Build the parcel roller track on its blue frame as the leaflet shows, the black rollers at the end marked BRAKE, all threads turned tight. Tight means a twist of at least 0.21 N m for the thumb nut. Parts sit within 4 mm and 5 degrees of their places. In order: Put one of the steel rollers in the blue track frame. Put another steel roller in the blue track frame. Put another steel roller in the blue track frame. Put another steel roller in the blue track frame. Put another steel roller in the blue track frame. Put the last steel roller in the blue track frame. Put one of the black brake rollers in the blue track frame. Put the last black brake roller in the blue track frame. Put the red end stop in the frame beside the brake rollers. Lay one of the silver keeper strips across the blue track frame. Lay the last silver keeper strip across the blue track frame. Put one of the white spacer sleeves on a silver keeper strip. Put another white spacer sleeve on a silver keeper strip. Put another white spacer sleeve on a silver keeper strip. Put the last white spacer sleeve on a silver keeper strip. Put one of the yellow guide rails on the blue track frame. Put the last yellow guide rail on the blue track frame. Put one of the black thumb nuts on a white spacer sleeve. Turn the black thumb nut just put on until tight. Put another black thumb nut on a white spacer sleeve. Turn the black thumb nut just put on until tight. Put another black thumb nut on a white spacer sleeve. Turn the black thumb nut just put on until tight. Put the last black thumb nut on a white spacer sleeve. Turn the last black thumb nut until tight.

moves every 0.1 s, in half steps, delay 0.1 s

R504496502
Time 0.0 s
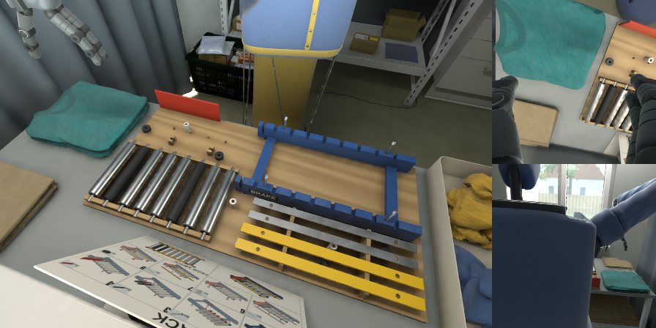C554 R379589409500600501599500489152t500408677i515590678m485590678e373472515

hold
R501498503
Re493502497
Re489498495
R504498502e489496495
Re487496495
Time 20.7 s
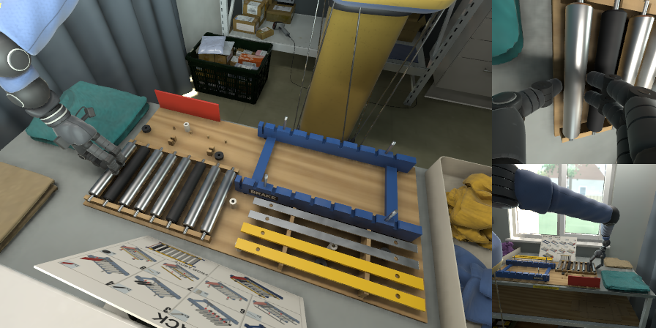C554 R398651361531594490589467469032t500472677i515527678m485527678e431523453

R504496502
Rt500504500i500495500m500495500
Rt500505500i500494500m500494500
Ri500499500m500499500
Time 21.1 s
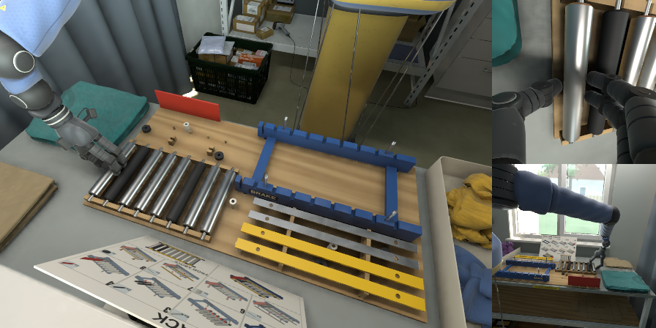C554 R398651361531594490589467469030t500473676i515526679m485526679e430523454

Rt500503499i500496499m500496499
Rt500511496i500491497m500491497
Rt500517493i500485495m500485495
Ri500485495m500485495
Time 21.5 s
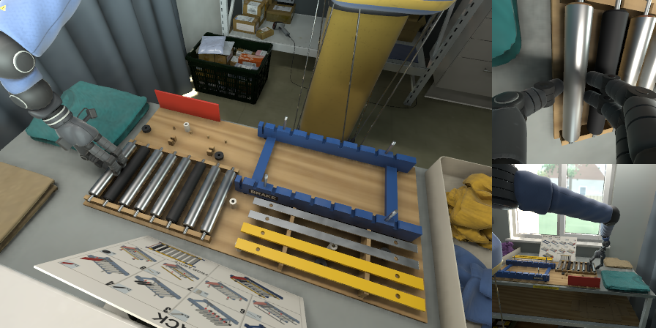C554 R398651361531594490589467469027t500475676i515525679m485525679e430523454

Rt500517494i500485495m500485495
Ri500484495m500484495
hold
hold
R503474503
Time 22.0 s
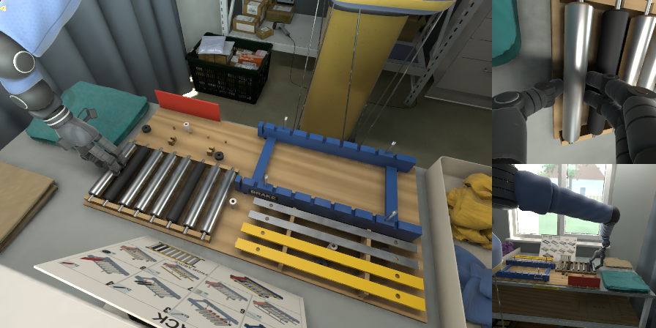C554 R398651361531594490589467469026t500476676i515524678m485524678e430523454

R506450502
R514422502i500486495m500486495
R526402500
R534396501
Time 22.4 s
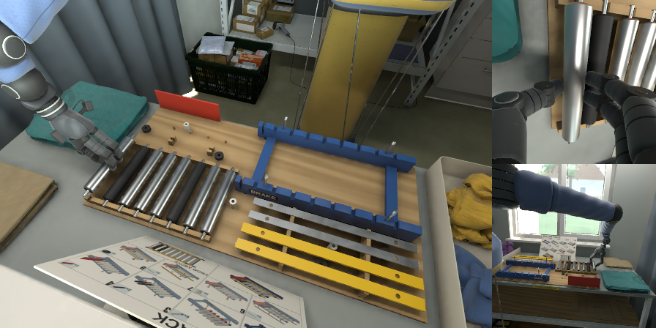C554 R399639361531594490589467469026t500475676i515524678m485524678e427515461

R546402500502500501500
R565420499502500505500t500516494i500487495m500487495e490466524
R585440499505498509500i500487496m500487496
R600464499506498511500
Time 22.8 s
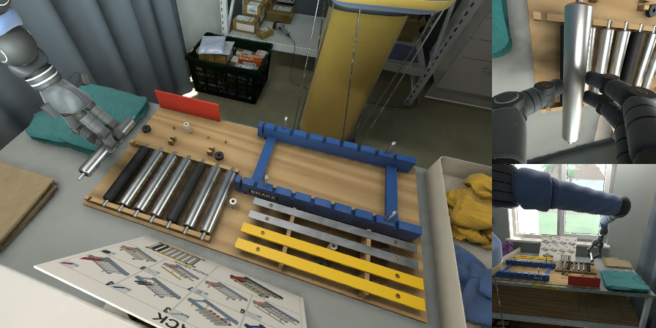C554 R411621361528596490590471468026t500475676i515523678m485524678e424507469

R607484498505500513500
R609494498505500513500
R609496498505500513500e505496483
R609496498505500513500
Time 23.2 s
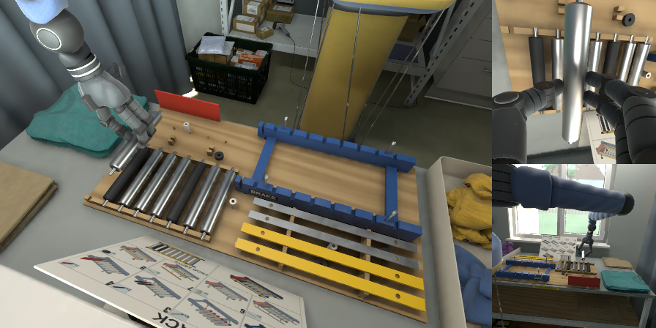C554 R434618361517598495593483468026t500475676i515524678m485524678e424506470

R609494498505500515500
R608494500505500515500
R609496498505498513500
R608496500505500513500
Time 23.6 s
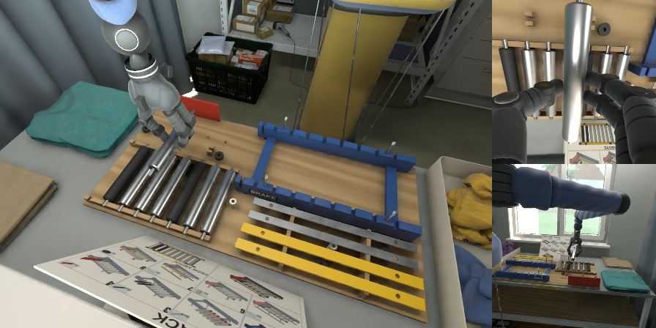C554 R458618360505600498594495467026t500475676i515524678m485524678e427507460

R609496498505500513500
R609496498507500514500
R609496498506500516500
R608498500506500516500
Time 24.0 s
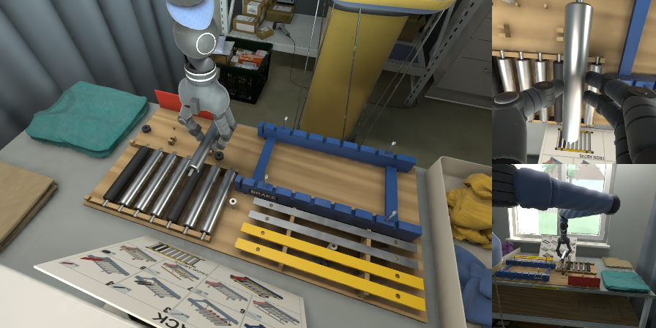C554 R481618359493600502594507467026t500475676i515524678m485524678e434508443

R608498500507500514500
R607496499505500513500
R607496499506500516500e599370368
R608496500506500516500e613390367
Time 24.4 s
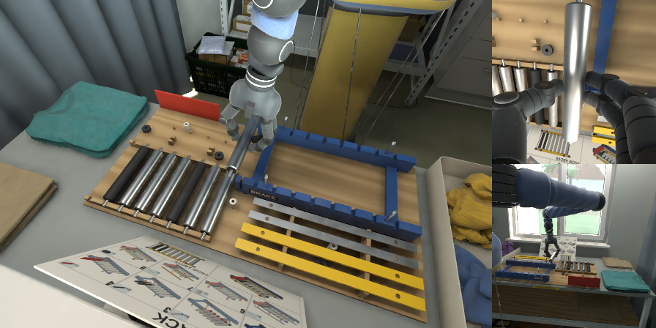C554 R504619359482598506593519468026t500475676i515524678m485524678e448496418

R617494500506500518500e620438370
R619510500506500516500e614494385
R602530500506500511500e600520408
R582552500504500506500e595506423
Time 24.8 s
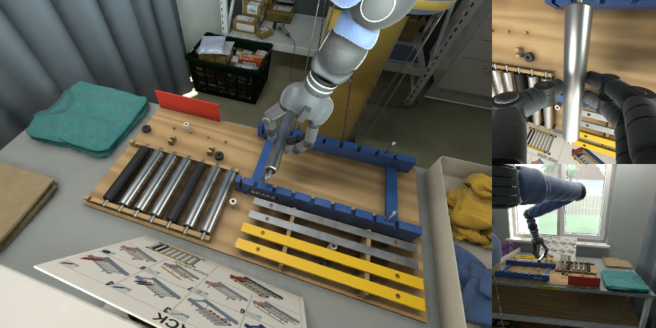C554 R527621359470595510590532469026t500475676i515524678m485524678e473490393

R566566502503500503500e601486430
R545558502e583482448
R527540503e552488470
R512518503498498499500e520494489
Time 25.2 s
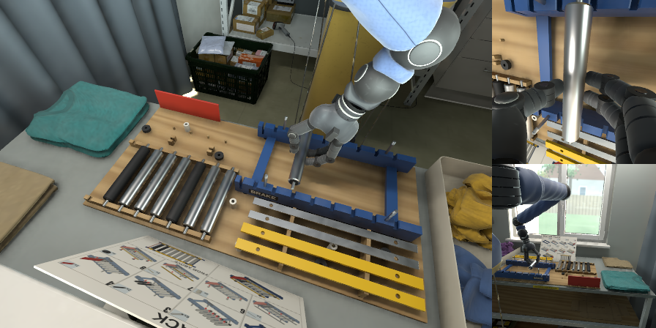C554 R540634358467594512588535469026t500475676i515524678m485524678e492486380

hold
hold
hold
hold
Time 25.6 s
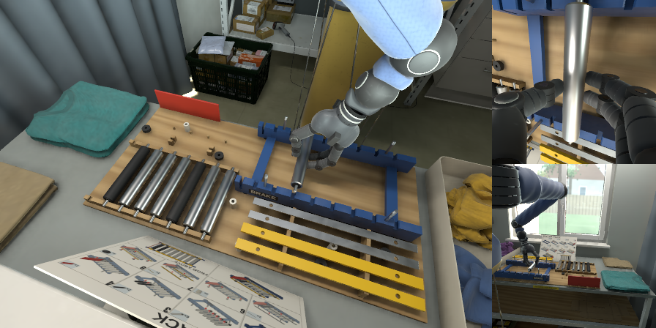C554 R540636359467594511589535470026t500475676i515524678m485524678e493486380

hold
R503512503500502500500
R503528503
R501530503
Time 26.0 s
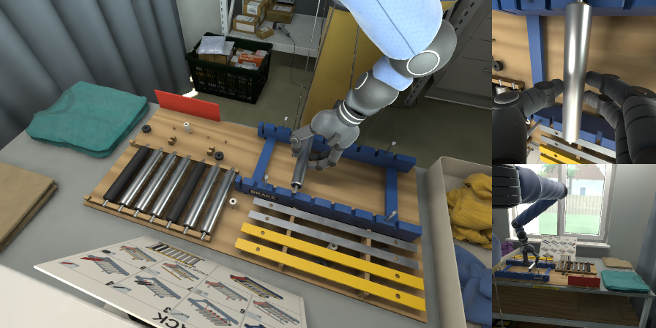C554 R540638359468594512589534469026t500475676i515524678m485524678e493489380

R501524503
R504512502
R504502502
hold
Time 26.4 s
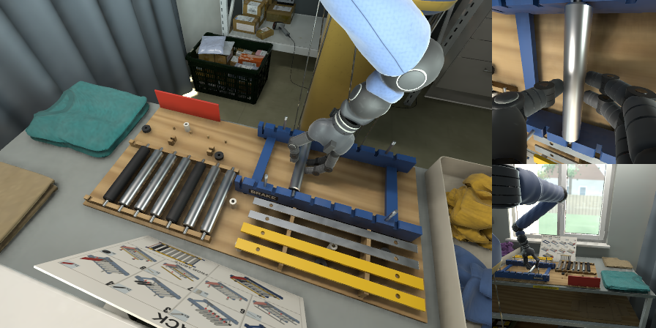C554 R540643359467594512589535469026t500475676i515524678m485524678e493492379

hold
Rt500508497i500493498m500493498
Rt500501500i500499500m500499500
Rt500499500i500502500m500502500
Rt500498500i500503500m500503500
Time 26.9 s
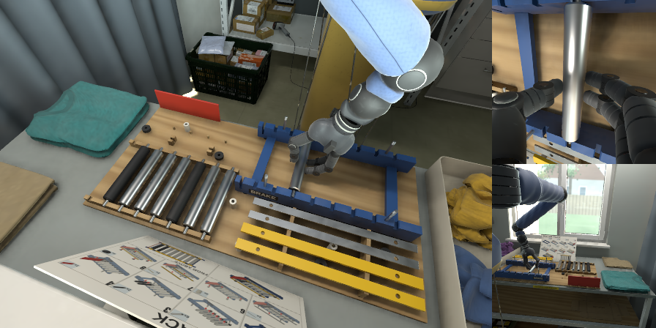C554 R540643359468594511589534469028t500474677i515524679m485524679e493492379

Rt500498500i500503500m500503500
hold
hold
hold
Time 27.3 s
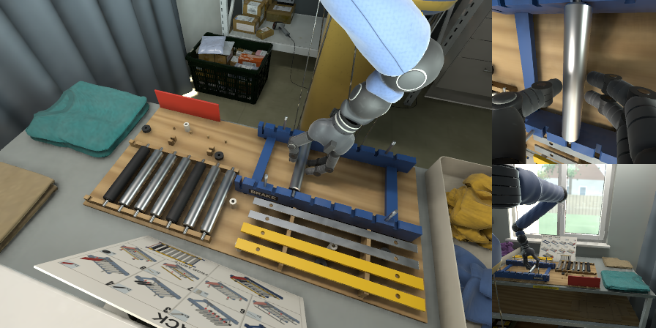C554 R540643359468594511589534469033t500472677i515527679m485527679e493492379

R504486500
R510468498e504478500
R496448498m500499500
R465432500
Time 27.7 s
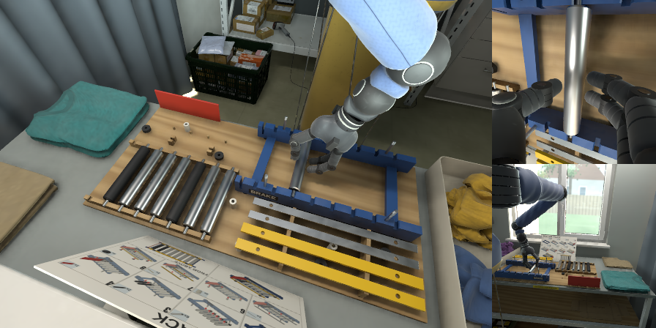C554 R541639358468594511589534469033t500472677i515527679m485528679e494489379

R432440502500500496500
R410464503498500490500e405470571
R399486503497500488500e396484582
R397494502495500487500e395496588
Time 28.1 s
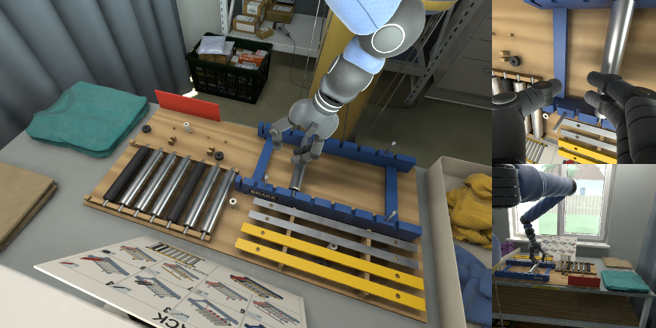C554 R525629359472596510590529469033t500472677i515528679m485527679e479480390

R398494500495500487500e400502592
R399496503495500487500e408502596
R399496503495500485500e412506600
R397494502494500484500e421510599
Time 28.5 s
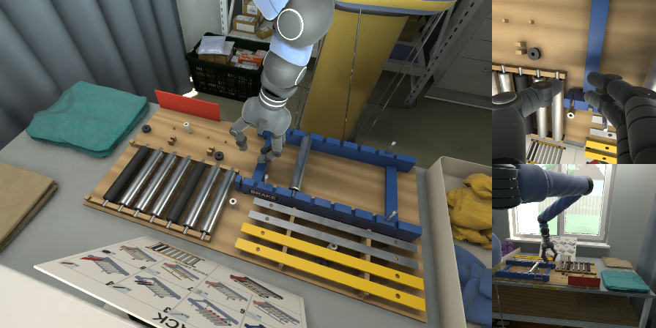C554 R499629358485599506593516468033t500472677i515528679m485527679e452479416

R396498504493500486500e427512600
R397498502493500486500e436520595
R400494501495500487500e436544599
R400494501495500487500e436574605
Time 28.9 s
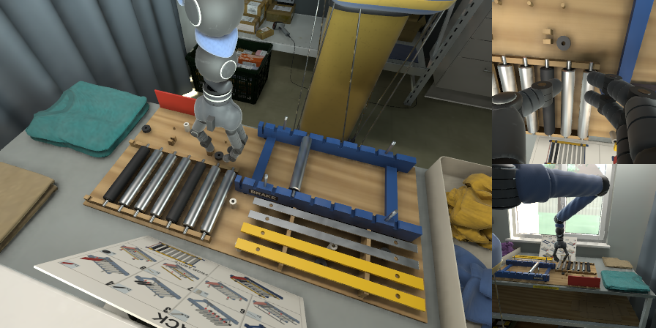C554 R478629359495600502594505468033t500472677i515527679m485527679e441480433

R396498504495500487500e444582602
R394498505495500487500
R398498505495500487500
R402496502493500486500
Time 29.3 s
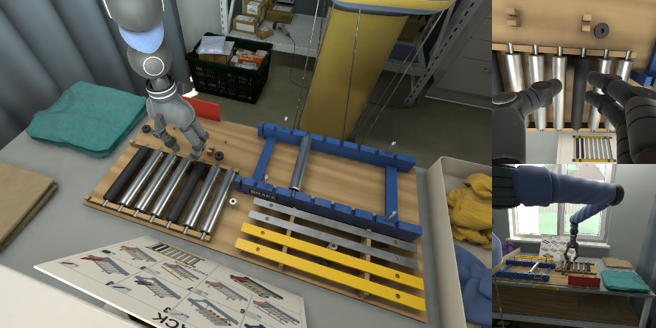C554 R452629359508600498594492468033t500472677i515528679m485527679e428495457

R400496501493500486500e487510536
R397496502495502487500
R396496504495502487500
R398500505495500487500
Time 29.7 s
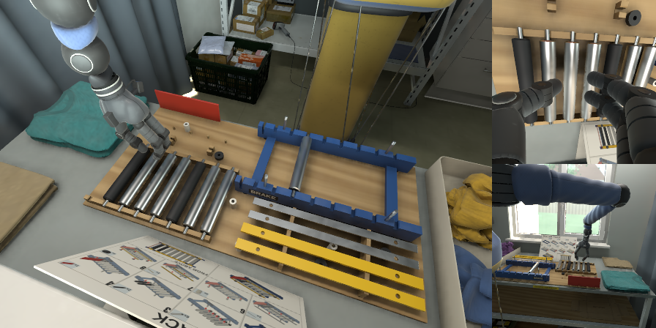C554 R429629360520598494592480468033t500472677i515528679m485527679e426497464

R400496501494500489500
R402496502494500489500
R416496504496500490500e507528468
R438496502497500492500
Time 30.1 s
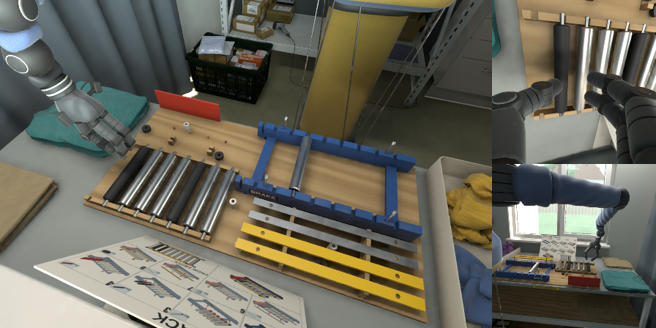C554 R407629360530595490590469469033t500472677i515528679m485527679e426501461

R466496503497500497500
R488494502
hold
hold
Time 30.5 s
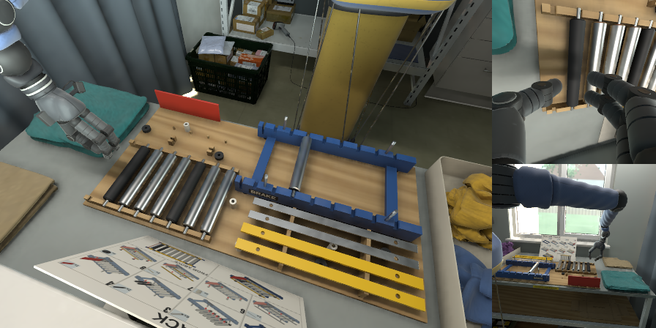C554 R402629360532594489589467470033t500472677i515528679m485527679e427502460

R512516498
R519538497
R524562495
R529574493
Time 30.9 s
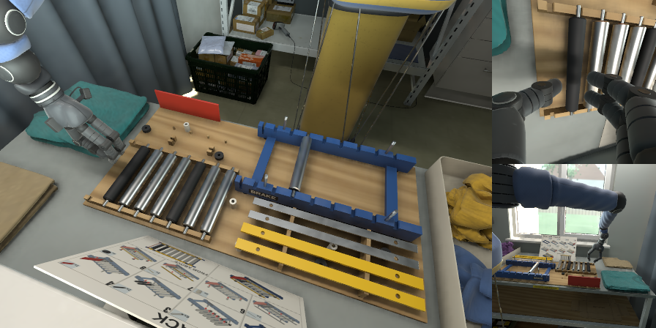C554 R404635359531594489589467469033t500472677i515528679m485527679e427504459

R528564495
R520546498
R513530499
R511522500
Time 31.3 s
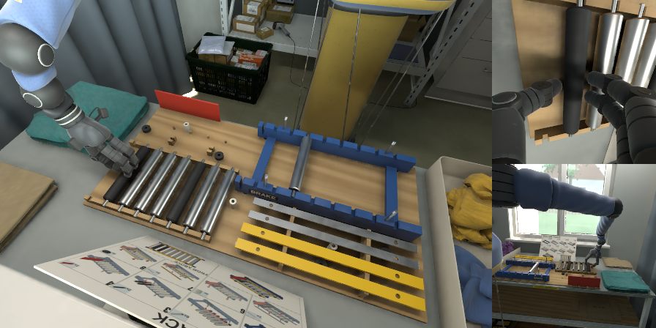C554 R409650358531594490589467469033t500472677i515528679m485527679e429513455

R509510499
R504502500
hold
Rt500504500i500495499m500495499
Rt500505500i500494499
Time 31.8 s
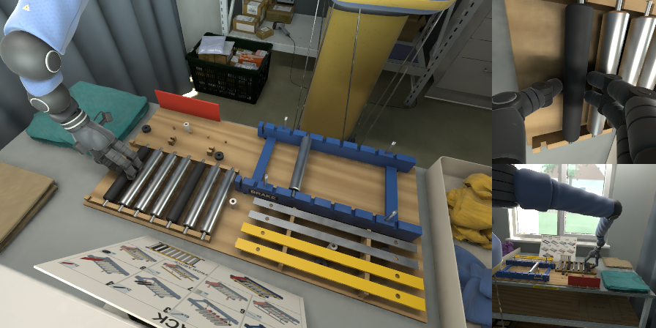C554 R410651358531594489589467469032t500472676i515527679m485527679e429514454

Ri500494500m500499500
Rt500504499i500497499m500496499
Rt500512496i500491497m500490497
Rt500519492i500485494m500484494
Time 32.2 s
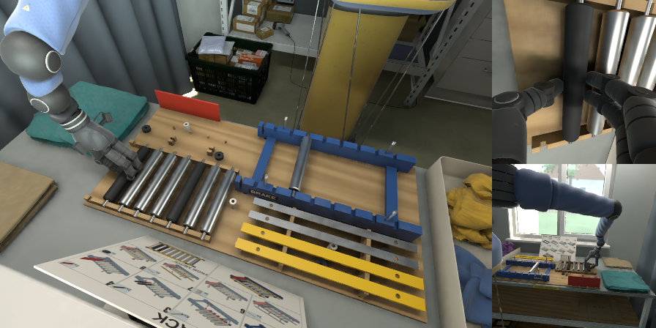C554 R410651358531594489589467469028t500474677i515525678m485525678e429514454

hold
Rt500519493i500485495m500484495
Rt500519493
Ri500484495m500483495
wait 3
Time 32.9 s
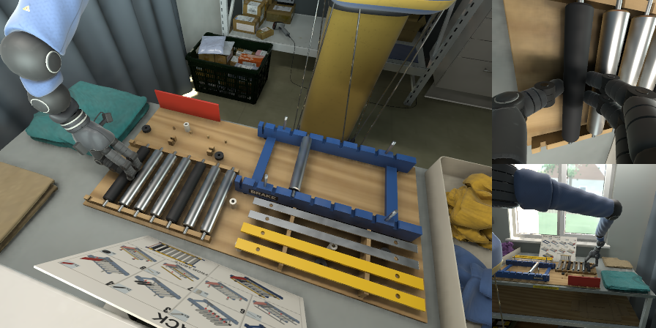C554 R410651358531594489589467469026t500475676i515524678m485524678e429514454

R503494503
R501494503
R501494503t500518493i500485495m500485495
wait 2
R501476503
R493458506i500486495e499484493
R470452514e501480492
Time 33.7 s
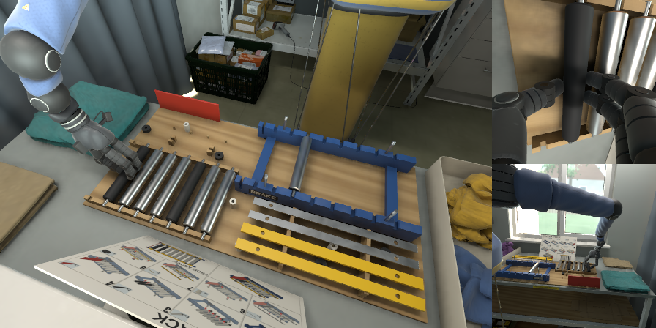C554 R410650358531594489589467469026t500475676i515524678m485524678e429513455

R450456520
R451468518
R466480514
R484488506
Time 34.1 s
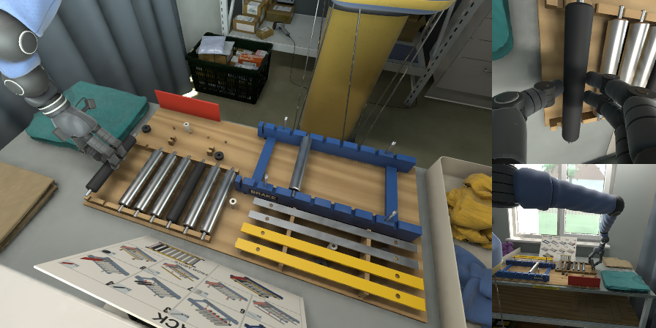C554 R400642361531594489589467469026t500475676i515524678m485524678e428509456

R498492504
hold
hold
R503510503
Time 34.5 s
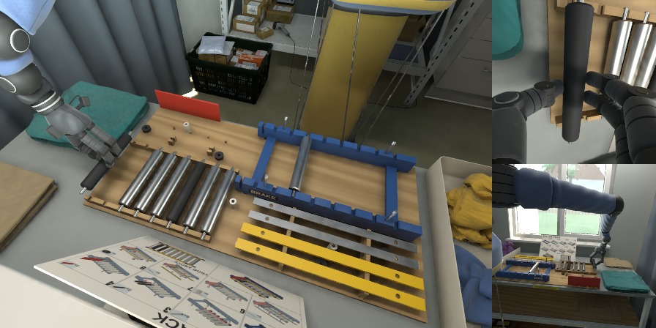C554 R398641362531594489589467470026t500475676i515524678m485524678e428508456

R503526503
R503532503
R504528502
R504522502
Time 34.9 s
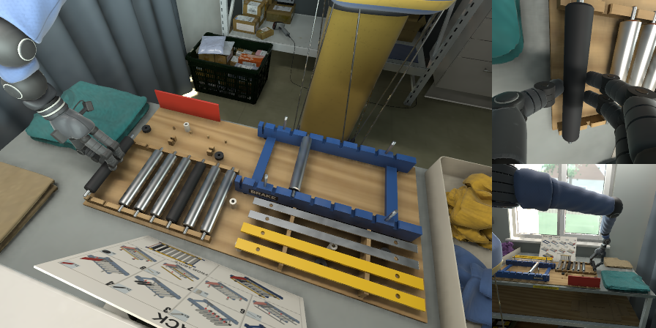C554 R398647362531594489589467469026t500475676i515524678m485524678e429513454

R503516503
R503506503
R503500503
hold
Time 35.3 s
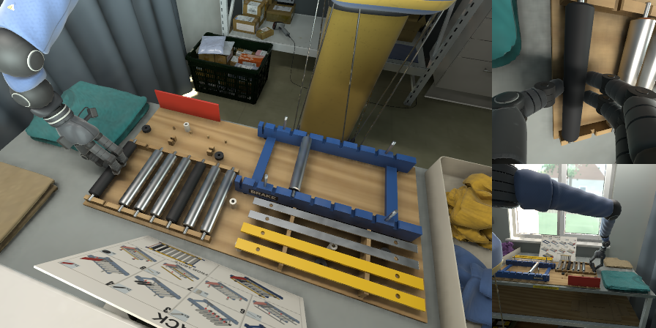C554 R398651362531594489589467469026t500476676i515524678m485524678e429514453

hold
Rt500513496i500489497m500488497
Rt500505499i500496499m500496499
Rt500499500i500501500m500501500
Rt500498500i500502500m500502500
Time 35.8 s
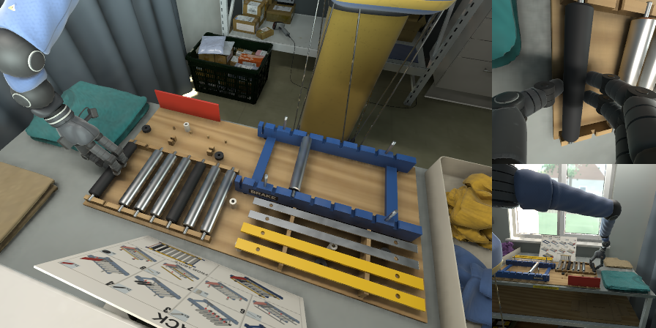C554 R398651362531594489589467469028t500474677i515525678m485525679e429515453

Rt500498500i500502500m500502500
hold
hold
hold
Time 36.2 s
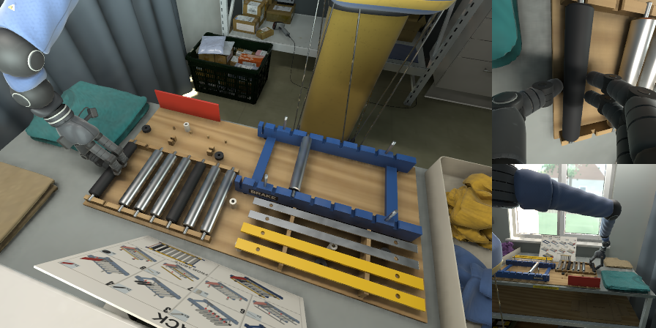C554 R398651362531594489589467469032t500472677i515527678m485527679e429515453

R503494503m500501500
R498478504t500499500
R498458504
R519440495
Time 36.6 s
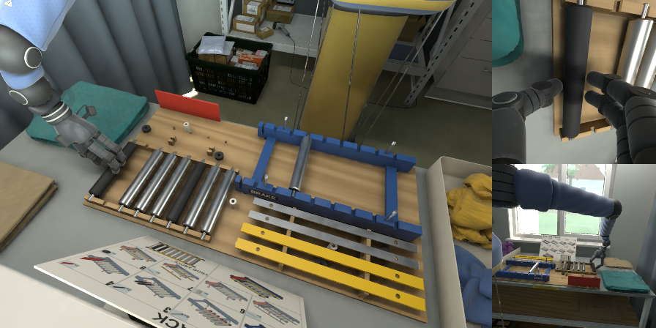C554 R397648362531594489589467469033t500472677i515527678m485527679e429514454

R547430485
R562430481e498468506
R563434479e498470499
R551448482
